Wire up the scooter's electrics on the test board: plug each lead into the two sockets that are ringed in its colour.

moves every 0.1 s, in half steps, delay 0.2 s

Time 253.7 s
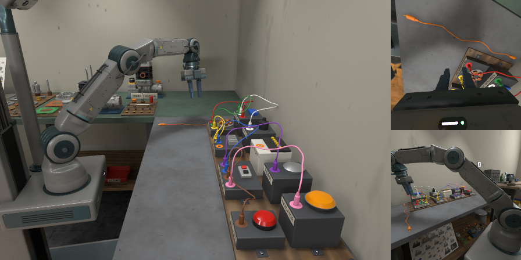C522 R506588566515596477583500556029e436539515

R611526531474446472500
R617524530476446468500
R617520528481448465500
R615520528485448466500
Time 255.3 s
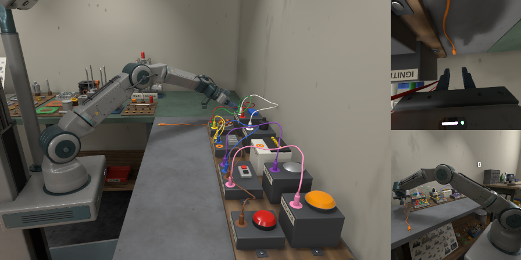C522 R556606580582557504495500600029e443551521

hold
R510510499500500500491
R522522501
R542542504
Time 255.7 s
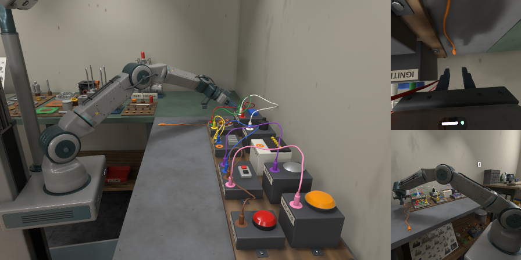C522 R557606580582557504495500600021e443552521

R554554505
R554562503
R544560500
R527546498500500500500
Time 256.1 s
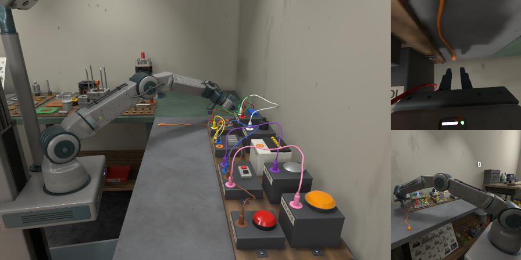C522 R566617580582557504495500600020e451566523

R515534496
R506518497
hold
R502506500
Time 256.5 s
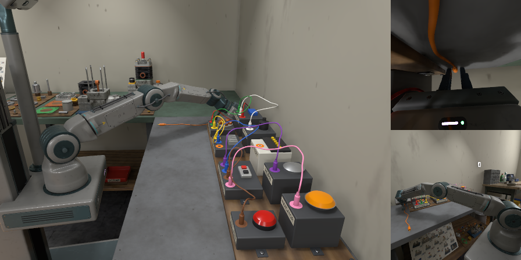C522 R570624580582557504495500600019e454574524

hold
R500506500500500500481
hold
hold
hold
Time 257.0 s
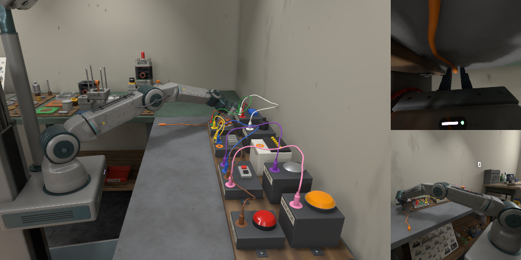C522 R570624580582557504495500600010e454574524

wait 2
R492492499
R480474497
R460440497499502504500
R445414490499504506500
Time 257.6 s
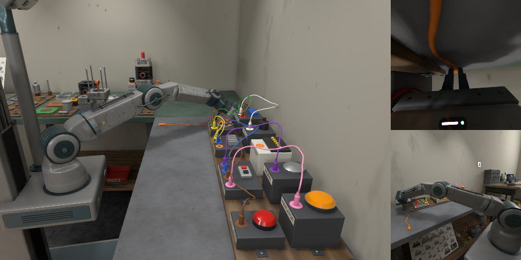C522 R568622580582557504495500600010e453570523

R430402482500510516500
R419400475501514524500
R416398468500518530500
R412398464502520533500
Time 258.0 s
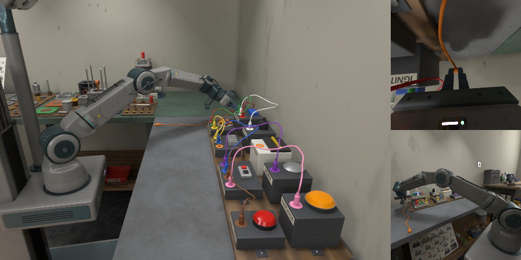C522 R555604577576565500501500600010e445552519

R409404459503522535500
R404410451505526535500
R397422440507534537500
R392436431509540538500
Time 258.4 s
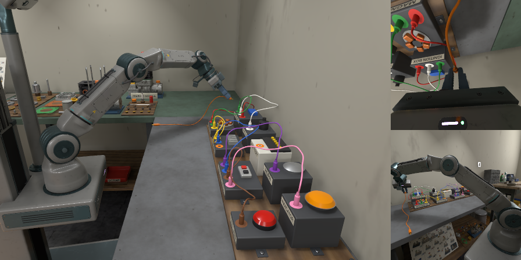C522 R537584569559580491516500599010e439539513

R392456419511546536500
R397472409512552532500
R412484405514556530500
R430490404517560526500
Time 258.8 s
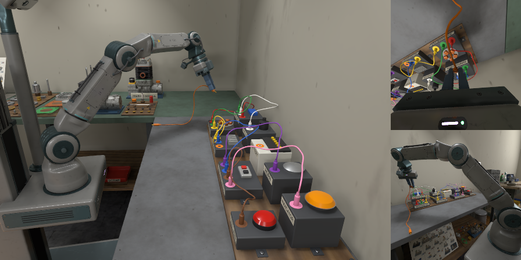C522 R516574553535592483545499589010e431527503

R450496404517562523500
R466500407518562519500
R480504408518562515500
R488504410518562513500
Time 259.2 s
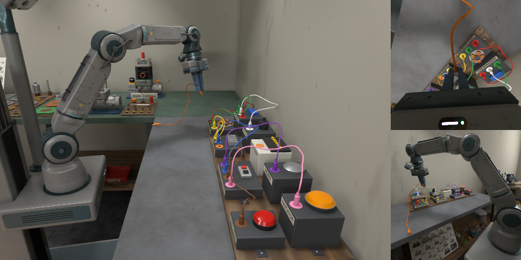C522 R505572534513598484578500563010e425519492

R492504410519562511500
R496504413519562507500
R496504411520562505500
R496504413522562501500
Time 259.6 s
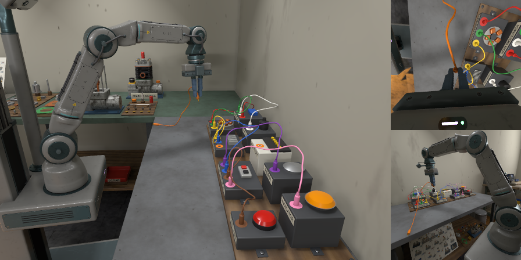C522 R503573516501600494597500524010e422515482

R496506413522562499500
R494504412521562497500
R494504412519560496500
R496504411519560495500
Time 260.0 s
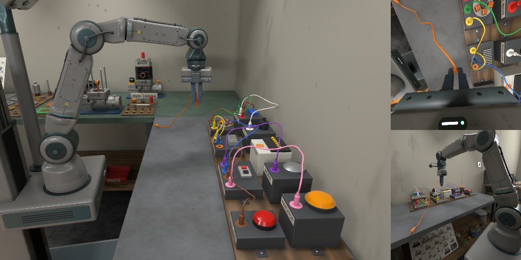C522 R502574499502600509598499480010e414511474

R498504411519562491500
R498504413518562488500
R499504415516562488500
R507504416514560486500
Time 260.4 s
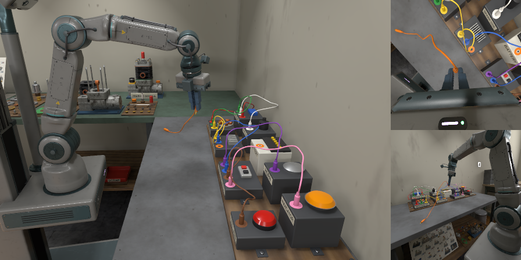C522 R502575481514597519580500440010e405508468

R531504421512560484500
R558502431511560481500
R596502448509556481500
R624502466509550481500
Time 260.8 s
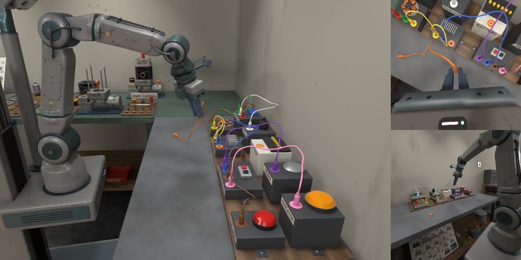C522 R507576465533593518548500412010e402507466

R639500487506540483500
R643500499504532484500
R643502505500526484500
R634512506500524486500
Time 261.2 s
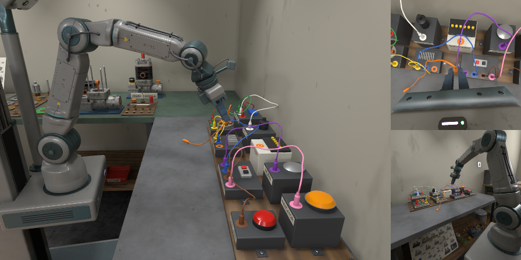C522 R533576460547588510519501402010e419513467

R598542507500518488500
R558568506501512492500
R526570504501508494500
R512554504
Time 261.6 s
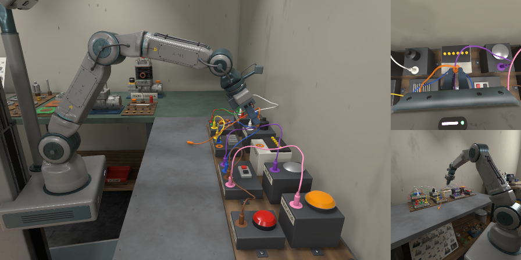C522 R554584461554584503506500400010e435521470

R502528502
hold
hold
R500500500
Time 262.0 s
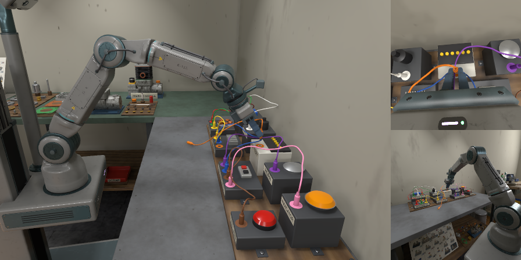C522 R555591461556583502504500400010e437523470

R498502500
R488504500
R478504501500500498500
R470510500
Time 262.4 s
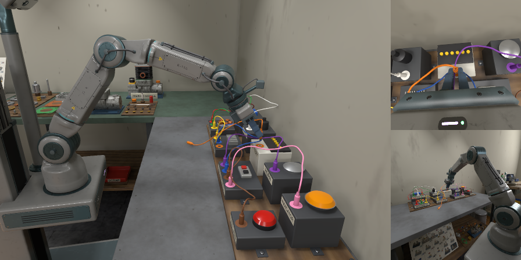C522 R555592461556583502504500400010e436522470

R472516500500500498500
R490518501
R512514502
R526510502
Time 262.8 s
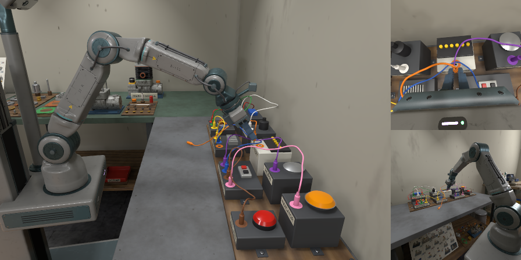C522 R550594461557582502504500400010e432520470

R530504500
R528500500
R526498502
R510500501
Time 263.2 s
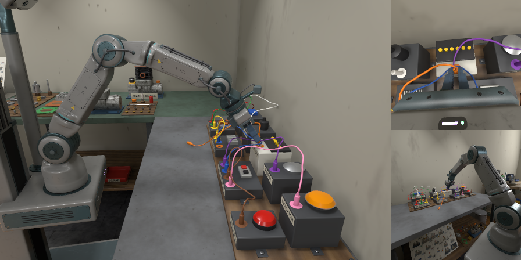C522 R555595461556583502504500400010e437523470

R494498501
R488498498
hold
hold
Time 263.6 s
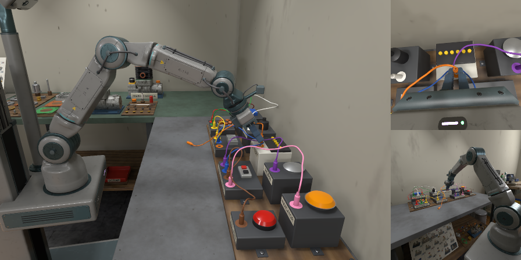C522 R556595461557582502504500400010e438523470

hold
R500500502
R500502502
R500508500
R500512500
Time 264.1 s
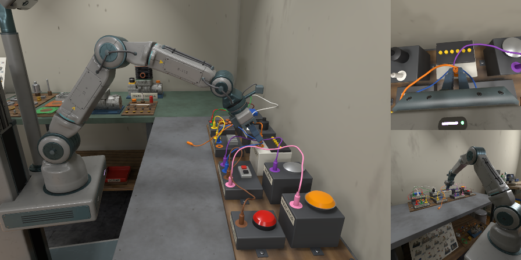C522 R556595461557582502504500400010e438523470

R500516500e505504509
R500518500e505506509
R500524500e507506505
R500524500e508506499
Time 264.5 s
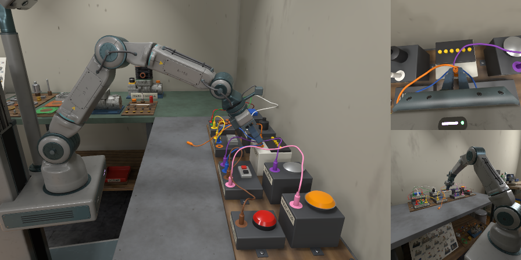C522 R556597461557582502504500400010e438524471

R502530500e510506499
R502534500e512510500
R502532500e510508499
R500524502
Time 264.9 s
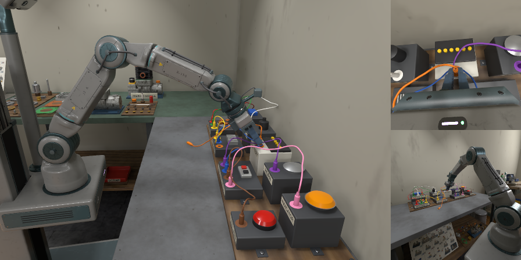C522 R556599461558581502504500400010e438524471

R500512502
R500498502
R500496502
hold
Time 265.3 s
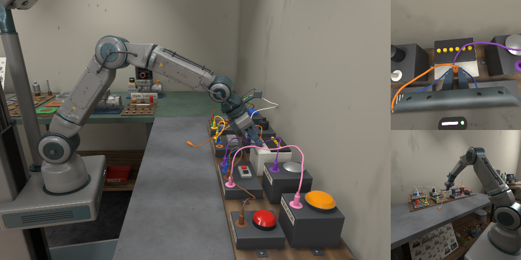C522 R556599461557582502504500400010e438524471

hold
R500496500500500500510
hold
R500498500
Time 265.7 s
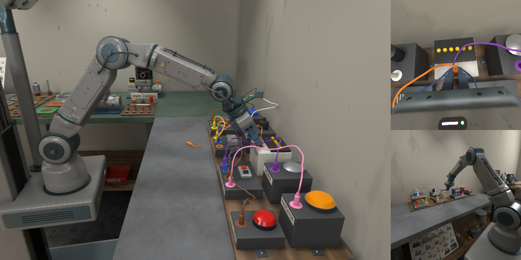C522 R556598461556583502504500400020e438524471

hold
R496492499
R486480500
R466462499
R444444498
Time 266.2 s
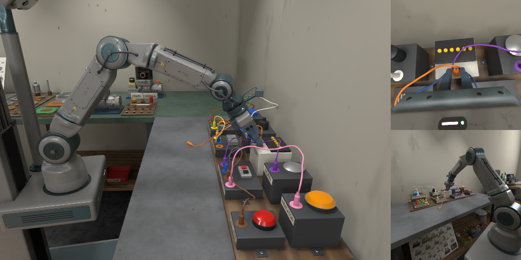C522 R555597461556583502504500400020e437523471

R418438495499502504500
R394440494499506508500
R376454495500512514500
R363468495501516520500
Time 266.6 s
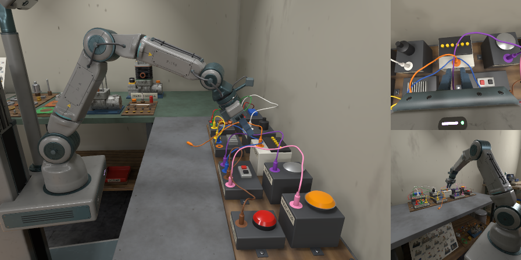C522 R542586461555583501503500400020e422514471

R361486497502522531508
R360500503505530539500
R382514520508534545500
R417528545509538550500
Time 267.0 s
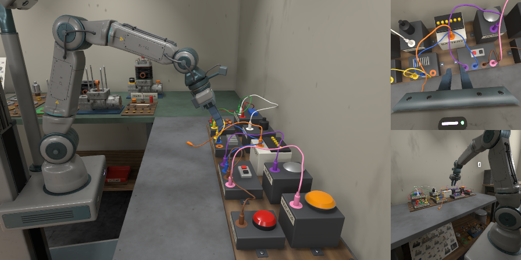C522 R515580460542591496490500400028e403507470

R456540571513540550500
R480548586517540551500
R492550592522538549500
R497550593524538548500
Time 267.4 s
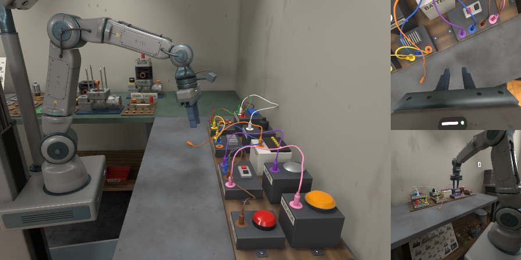C522 R500586470509600497464500407028e410510474

R505550594526538544500
R514548593531540541500
R520552588533538537500
R522558578532534533500
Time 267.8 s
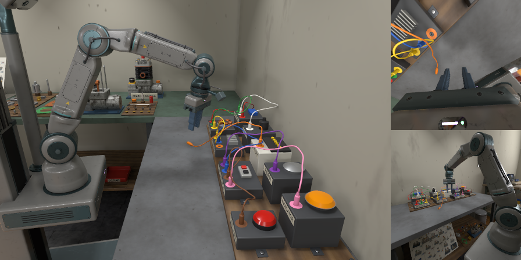C522 R500596489478596515441500420028e429519480

R516558557527528526500
R508550533520520517500
R500532514513512510500
hold
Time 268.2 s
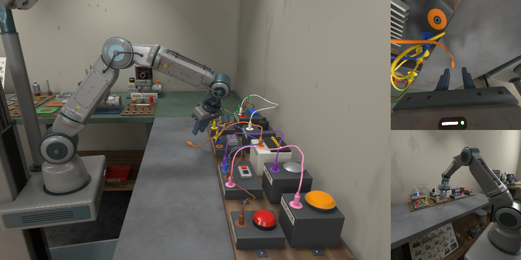C522 R504607503465585540424499435028e442527481

R500504500
R500500498500500498500
hold
hold
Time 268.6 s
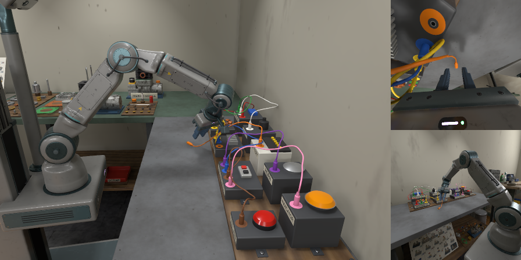C522 R503610504464582545422499438028e443528480

R493506509500500500491
R485514520
R473526537
R465536546
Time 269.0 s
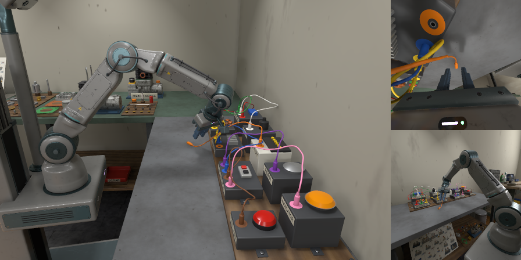C522 R503611505464582545422500438019e442528481

R464542545
R473542535
R483536520
R493530509
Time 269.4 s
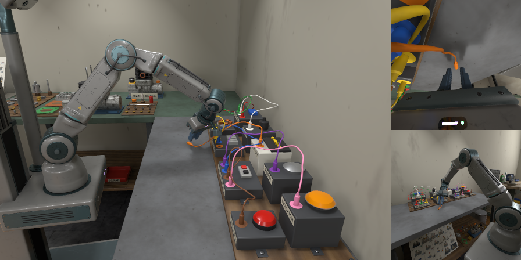C522 R496618514464582545422500438019e440527484

R497518504
R500510500
hold
R500502500500502500481
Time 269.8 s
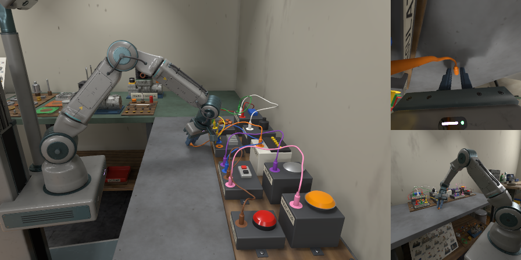C522 R495624516464582545422500438019e441528485

hold
R500502500500500500500
hold
hold
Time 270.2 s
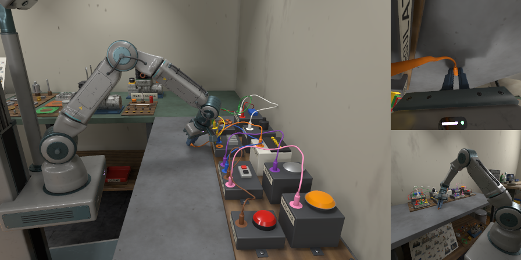C522 R494624516464582545421500438011e441528485

hold
R500484500496498497500
R498464498493496493500
R490434486482490483500
R481418475473484476500
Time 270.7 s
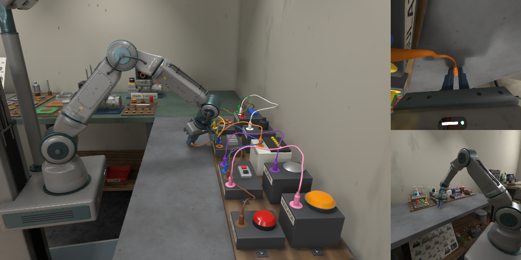C522 R494620516465584542422500437011e439526485

R471420462464478467500
R468438451459474460500
R473456448458472454500
R484468451460472452500
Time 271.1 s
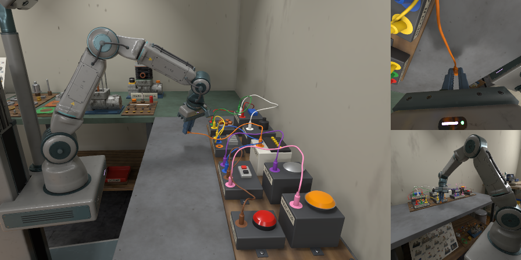C522 R489606509481596518432500426011e420515484

R496480455464472451500
R506488456464472451500
R516490460467472449500
R525488465471472446500
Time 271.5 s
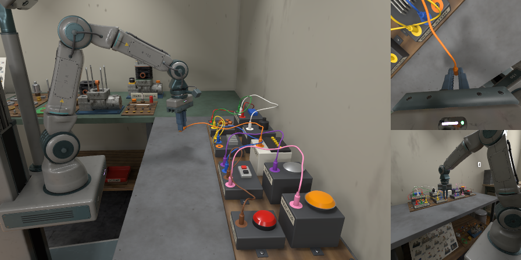C522 R488601499514599492448500414011e402508479

R539482469475472444500
R552476473477472444500
R567482479482476451500
R575490480486480458500
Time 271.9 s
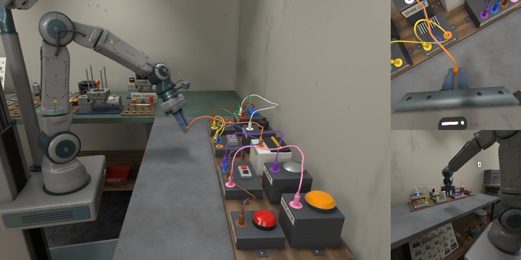C522 R495598493552583481466500406011e393506473

R581498481489484462500
R581506483492486471500
R583516485493488477500
R579522485495492481500
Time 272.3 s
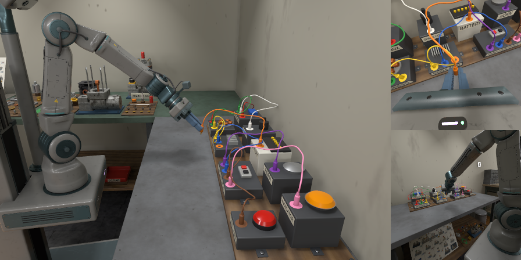C522 R511597489574565484478500402011e399507478

R558528488498494488500
R537528493499496492500
R519516496
hold
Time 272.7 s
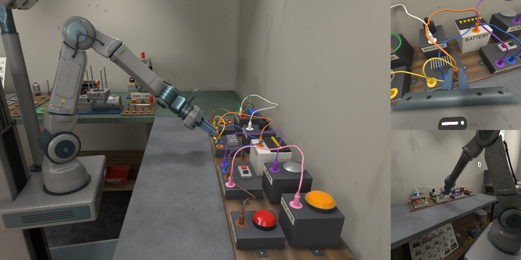C522 R523603487580558486483500401011e409511484

R500498498
hold
hold
R500500500
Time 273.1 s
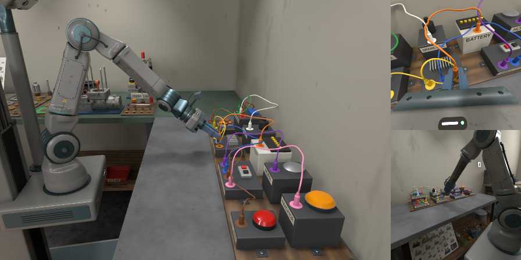C522 R523603487581557486483500401011e410511484

R500502500
R500508498500502498500
R501514496
R500516498498500498500
R500516498
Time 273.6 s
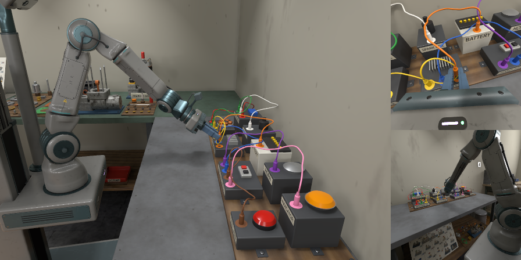C522 R523605487581557486483500402011e412512485

R500516500
R500518500
R500516500
R500518500
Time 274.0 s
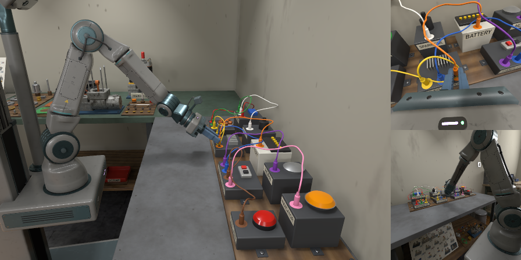C522 R524608487582556486483499401011e414512485

R500520500
R500522500
R500526500
R502530500
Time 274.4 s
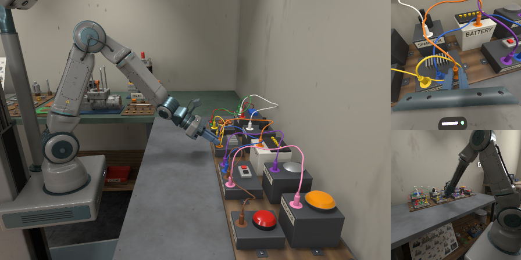C522 R523610487583554485483499401011e416513485

R502532500
R502528500
R500516500
R500504500
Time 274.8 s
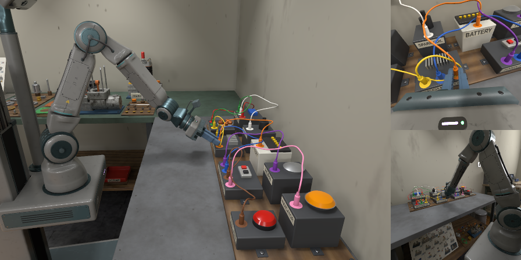C522 R524610486584553485483500402011e416513485

R500502500
R500502500501500504500
hold
hold
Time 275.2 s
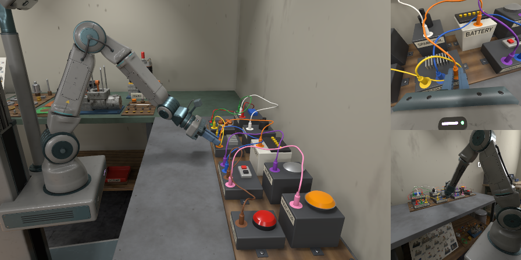C522 R524610486582556486483499401011e415513485

R498490500
R498476500
R498464500
R498460500
R500480500
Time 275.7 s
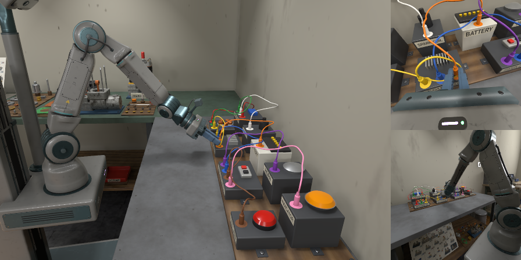C522 R524607486581556486483500401011e413512484

hold
hold
hold
R488502502500500498500
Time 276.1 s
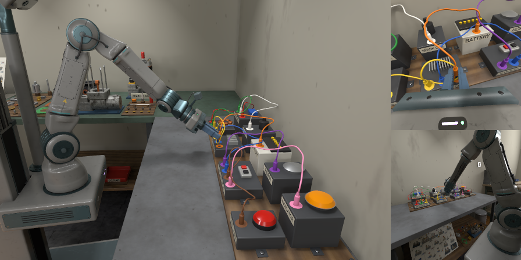C522 R524603487581556486483500401011e411511484

R477504505501500496500
R469508506499500494500
R473512504499500494500
R490516501
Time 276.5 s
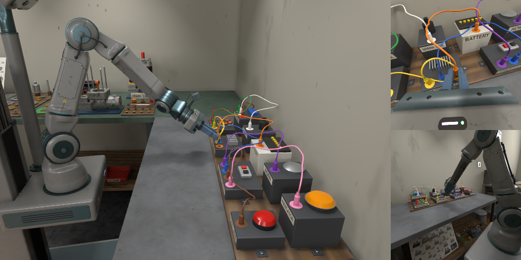C522 R521604487583555486483500401011e409510483

R510516497
R525512495
R529504496
R527500496
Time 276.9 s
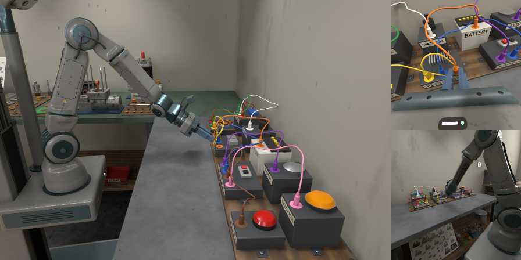C522 R520607487584553485483500401011e412511484

R525500495
R510500497
R494500501
hold
